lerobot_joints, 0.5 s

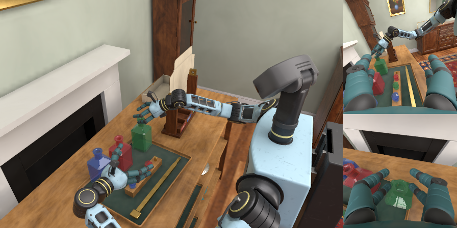R joints 41 40 -34 102 -146 58 -66, 685 -206 203, 82 20 -54, 24 -97 0, 40, tips 19 -29 130, 19 28 131, -19 28 131, -19 -27 131. L joints 39 43 -27 88 134 -79 5, 511 122 277, -11 -99 -8, -97 12 -21, 112, tips 19 66 131, 19 -66 131, -19 -66 131, -19 66 131. Torso joints 689. Base. Camera 133 666 937, 33 -75 -58, -91 -42 2
{"right_j1.pos": 41.1, "right_j2.pos": 40.3, "right_j3.pos": -33.7, "right_j4.pos": 101.7, "right_j5.pos": -146.0, "right_j6.pos": 58.2, "right_j7.pos": -66.0, "right_grip.pos": 36, "right_thumb_x.pos": 18.6, "right_thumb_y.pos": -28.8, "right_thumb_z.pos": 130.5, "right_index_x.pos": 18.6, "right_index_y.pos": 27.7, "right_index_z.pos": 130.6, "right_middle_x.pos": -18.6, "right_middle_y.pos": 27.7, "right_middle_z.pos": 130.6, "right_ring_x.pos": -18.6, "right_ring_y.pos": -27.4, "right_ring_z.pos": 130.6, "left_j1.pos": 38.8, "left_j2.pos": 43.2, "left_j3.pos": -27.1, "left_j4.pos": 88.0, "left_j5.pos": 134.4, "left_j6.pos": -79.4, "left_j7.pos": 4.6, "left_grip.pos": 100, "left_thumb_x.pos": 18.6, "left_thumb_y.pos": 66.1, "left_thumb_z.pos": 131.0, "left_index_x.pos": 18.6, "left_index_y.pos": -66.1, "left_index_z.pos": 131.0, "left_middle_x.pos": -18.6, "left_middle_y.pos": -66.1, "left_middle_z.pos": 131.0, "left_ring_x.pos": -18.6, "left_ring_y.pos": 66.1, "left_ring_z.pos": 131.0, "t1.pos": 688.9, "forward.pos": 0.0, "left.pos": 0.0, "turn_left.pos": 0.0}

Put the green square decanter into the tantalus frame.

{"right_j1.pos": 39.4, "right_j2.pos": 40.3, "right_j3.pos": -34.1, "right_j4.pos": 101.1, "right_j5.pos": -147.1, "right_j6.pos": 55.9, "right_j7.pos": -65.8, "right_grip.pos": 35, "right_thumb_x.pos": 18.6, "right_thumb_y.pos": -25.6, "right_thumb_z.pos": 131.2, "right_index_x.pos": 18.6, "right_index_y.pos": 24.6, "right_index_z.pos": 130.8, "right_middle_x.pos": -18.6, "right_middle_y.pos": 24.6, "right_middle_z.pos": 130.8, "right_ring_x.pos": -18.6, "right_ring_y.pos": -25.0, "right_ring_z.pos": 130.7, "left_j1.pos": 38.9, "left_j2.pos": 43.2, "left_j3.pos": -27.1, "left_j4.pos": 88.0, "left_j5.pos": 134.4, "left_j6.pos": -79.4, "left_j7.pos": 4.6, "left_grip.pos": 100, "left_thumb_x.pos": 18.6, "left_thumb_y.pos": 66.1, "left_thumb_z.pos": 131.0, "left_index_x.pos": 18.6, "left_index_y.pos": -66.1, "left_index_z.pos": 131.0, "left_middle_x.pos": -18.6, "left_middle_y.pos": -66.1, "left_middle_z.pos": 131.0, "left_ring_x.pos": -18.6, "left_ring_y.pos": 66.1, "left_ring_z.pos": 131.0, "t1.pos": 689.0, "forward.pos": 0.0, "left.pos": 0.0, "turn_left.pos": 0.0}
